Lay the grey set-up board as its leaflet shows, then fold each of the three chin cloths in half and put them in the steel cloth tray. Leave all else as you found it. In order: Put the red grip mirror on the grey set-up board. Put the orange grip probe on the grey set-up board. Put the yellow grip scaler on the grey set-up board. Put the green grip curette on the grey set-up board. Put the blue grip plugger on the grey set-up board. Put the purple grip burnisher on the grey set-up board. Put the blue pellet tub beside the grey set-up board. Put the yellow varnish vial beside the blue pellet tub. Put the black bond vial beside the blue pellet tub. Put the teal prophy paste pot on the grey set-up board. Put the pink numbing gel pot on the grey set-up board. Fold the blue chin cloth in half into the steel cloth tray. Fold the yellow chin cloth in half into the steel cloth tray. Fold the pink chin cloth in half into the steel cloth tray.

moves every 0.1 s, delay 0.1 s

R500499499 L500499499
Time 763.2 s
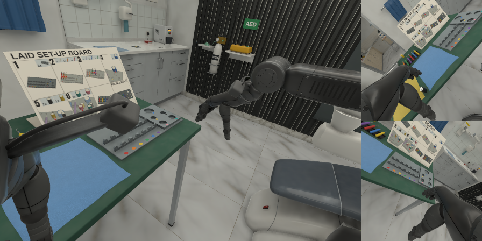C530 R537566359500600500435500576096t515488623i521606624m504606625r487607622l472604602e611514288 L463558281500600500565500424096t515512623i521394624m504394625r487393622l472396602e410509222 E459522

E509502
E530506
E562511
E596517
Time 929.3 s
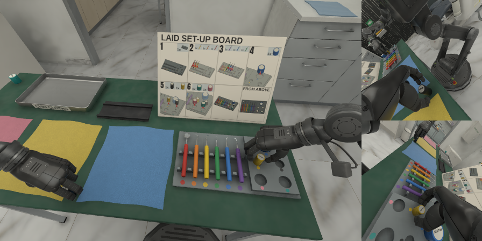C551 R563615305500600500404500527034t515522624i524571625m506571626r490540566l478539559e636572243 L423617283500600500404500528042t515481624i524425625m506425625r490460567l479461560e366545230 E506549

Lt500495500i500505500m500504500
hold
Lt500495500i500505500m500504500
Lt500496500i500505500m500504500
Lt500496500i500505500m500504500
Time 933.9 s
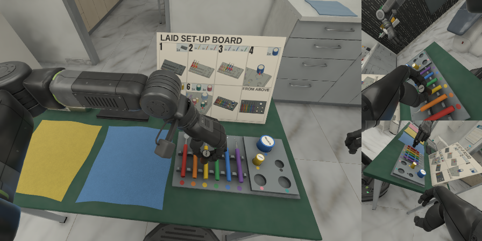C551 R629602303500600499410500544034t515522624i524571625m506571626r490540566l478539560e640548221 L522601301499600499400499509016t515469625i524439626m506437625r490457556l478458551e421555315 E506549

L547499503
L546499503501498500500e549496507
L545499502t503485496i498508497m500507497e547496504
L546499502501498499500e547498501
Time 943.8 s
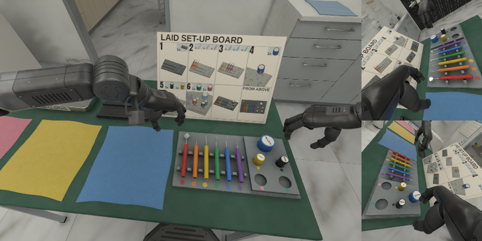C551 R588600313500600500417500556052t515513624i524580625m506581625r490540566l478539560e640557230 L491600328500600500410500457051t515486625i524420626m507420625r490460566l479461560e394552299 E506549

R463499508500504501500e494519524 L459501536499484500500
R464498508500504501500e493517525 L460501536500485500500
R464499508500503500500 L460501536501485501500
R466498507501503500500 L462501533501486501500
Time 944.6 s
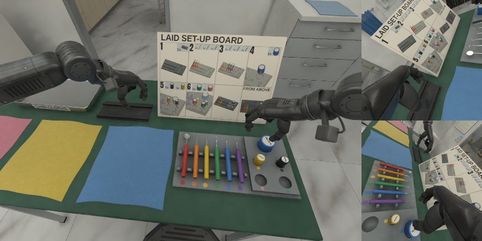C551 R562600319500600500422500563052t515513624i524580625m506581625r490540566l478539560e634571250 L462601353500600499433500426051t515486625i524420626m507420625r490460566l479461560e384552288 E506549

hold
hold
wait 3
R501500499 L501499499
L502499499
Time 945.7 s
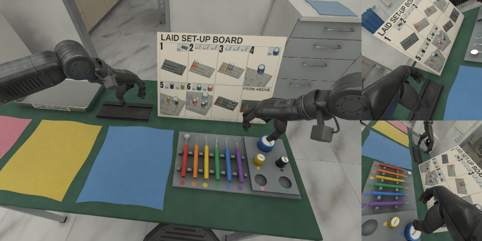C551 R561600319500600500422500563052t515513624i524580625m506581625r490540566l478539560e633571252 L461601355500600500434500425051t515486625i524420626m507420625r490460566l479461560e384552288 E506549

B500503501
B501509502
B502517504
B503524505
B503531507
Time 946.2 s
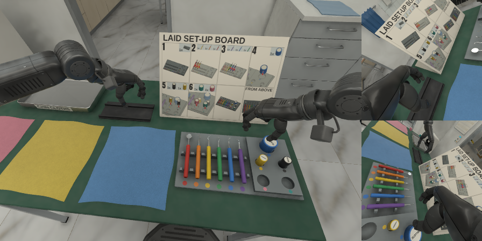C551 R560600319499600500422499563052t515513624i524580625m506581625r490540566l478539560e632572252 L461601355500600500434500425051t515486625i524420626m507420625r490460566l479461560e382552288 E506549

B503537508
B504543509
B504548510
B505554512
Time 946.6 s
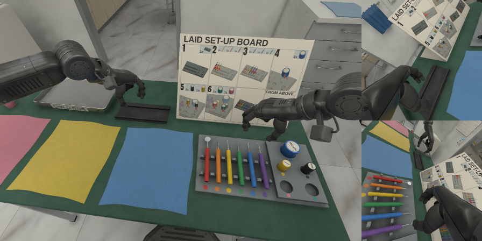C551 R560600319500600500422500563052t515513624i524580625m506581625r490540566l478539560e633572252 L461601355500600500434500425051t515486625i524420626m507420625r490460566l479461560e383552288 E506549

B505559513
B506563513
B506565514
B506567515
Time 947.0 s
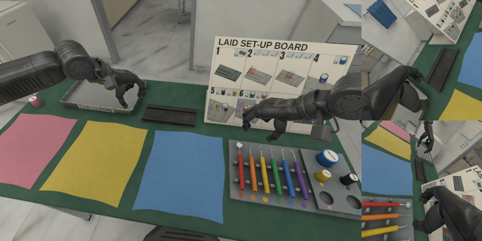C551 R560600319500600500422500563052t515513624i524580625m506581625r490540566l478539560e633572252 L461601355500600500434500425051t515486625i524420626m507420625r490460566l479461560e383552288 E506549

B506569515
B506571515
B506572516
B506571516
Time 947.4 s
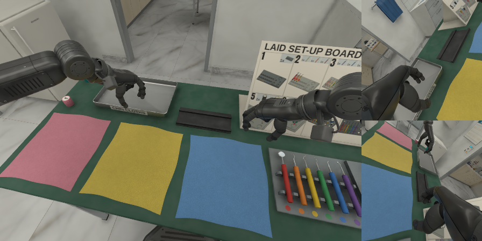C551 R561600319500600500422500563052t515513624i524580625m506581625r490540566l478539560e633571252 L461601355500600500434500425051t515486625i524420626m507420625r490460566l479461560e383552288 E506549

B506570515
B506569515
B506567515
B506563514
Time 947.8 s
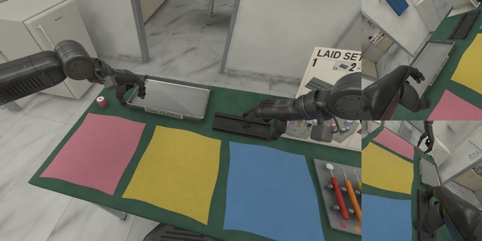C551 R561600319500600500422500563052t515513624i524580625m506581625r490540566l478539560e633571252 L461601355500600500434500425051t515486625i524420626m507420625r490460566l479461560e384552288 E506549

B505559512
B505556512
B504550511
B504545510
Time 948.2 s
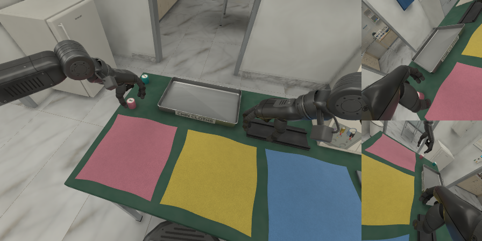C551 R561600319500600500422500563052t515513624i524580625m506581625r490540566l478539560e634571251 L461601355500600499434500425051t515486625i524420626m507420625r490460566l479461560e384552288 E506549

B503538508
B503533507
B503526506
B502519504
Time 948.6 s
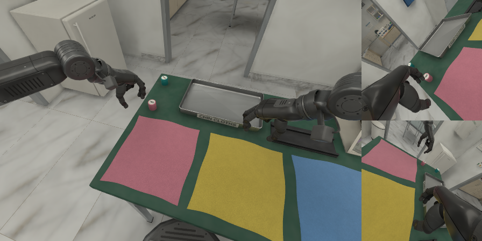C551 R561600319500600500422500563052t515513624i524580625m506581625r490540566l478539560e634571251 L461601355500600500434500425051t515486625i524420626m507420625r490460566l479461560e384552288 E506549

B501512503
hold
hold
hold
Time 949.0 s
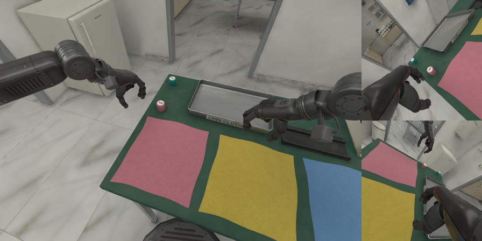C551 R561600319500600500422500563052t515513624i524580625m506581625r490540566l478539560e634571251 L461601355500600500434500425051t515486625i524420626m507420625r490460566l479461560e385552288 E506549

hold
hold
hold
L502499504
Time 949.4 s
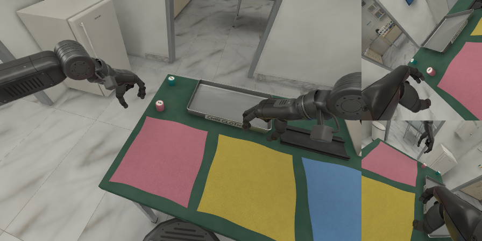C551 R561600319500600500422500563052t515513624i524580625m506581625r490540566l478539560e633571252 L461601355500600500434500425051t515486625i524420626m507420625r490460566l479461560e383552288 E506549

L507499510500499500500
L514500521500498500500
L519500530500498500500
L522500536500497500500
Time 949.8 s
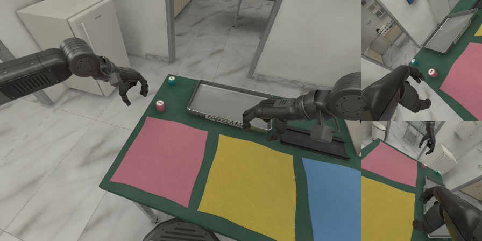C551 R561600319500600500422500563052t515513624i524580625m506581625r490540566l478539560e633571252 L464601359500600499435500424051t515486625i524420626m507420625r490460566l479461560e387552292 E506549

L522500537501497500500
L523500537501497500500
L523500537501497500500e535499525
L522500537501497500500e536498523
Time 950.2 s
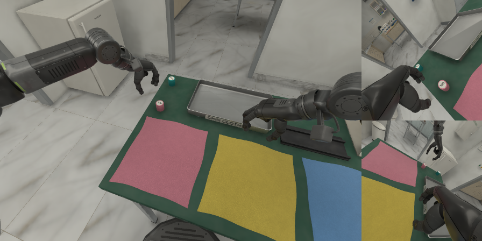C551 R561600319500600500422500563052t515513624i524580625m506581625r490540566l478539560e633571251 L473602375500600499438499422051t515486625i524420626m507420625r490460566l479461560e400554303 E506549

L522499537501497500500e539499521
L522499537501497500500
L522499537501497500500
L521504536501497500500
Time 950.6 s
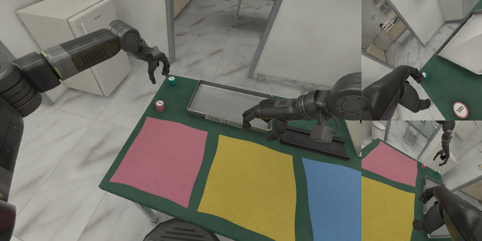C551 R561600319500600500422500563052t515513624i524580625m506581625r490540566l478539560e633571251 L483602390500600499441499419051t515486625i524420626m507420625r490460566l479461560e416554312 E506549

L520507534502497500500
L515514527
L509518517
L503516508501500500500
